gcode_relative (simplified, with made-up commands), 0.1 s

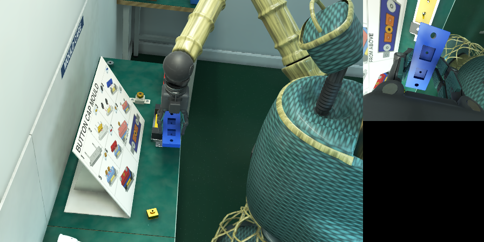R 460 101 129, -1 0 -100, -90 -43 1, 56. Camera 86 1070 1099, 25 -70 -67, -90 -42 10

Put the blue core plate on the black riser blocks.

G91 G1 X12.3 Y-20.0 Z2.7 A-0.1 B0.1 C-0.6 S45.8
